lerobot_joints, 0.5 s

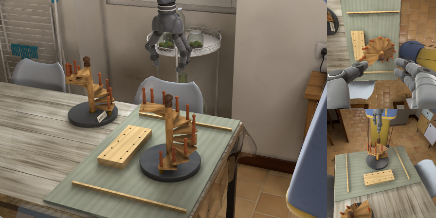R joints 134 21 -117 107 -69 36 -17, 697 -34 1173, 0 0 -100, -99 -17 0, 70, tips 0 -47 177, 15 45 178, -15 46 178. Torso joints 652. Base. Camera -166 1087 1735, 55 -69 -46, -79 -61 -3
{"j1.pos": 133.8, "j2.pos": 20.8, "j3.pos": -116.7, "j4.pos": 106.9, "j5.pos": -69.5, "j6.pos": 35.7, "j7.pos": -16.7, "grip.pos": 46, "thumb_x.pos": 0.0, "thumb_y.pos": -46.9, "thumb_z.pos": 176.8, "index_x.pos": 15.2, "index_y.pos": 45.4, "index_z.pos": 178.3, "middle_x.pos": -15.2, "middle_y.pos": 45.6, "middle_z.pos": 177.7, "t1.pos": 651.7, "forward.pos": 0.0, "left.pos": 0.0, "turn_left.pos": 0.0}

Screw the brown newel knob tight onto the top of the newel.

{"done": true}
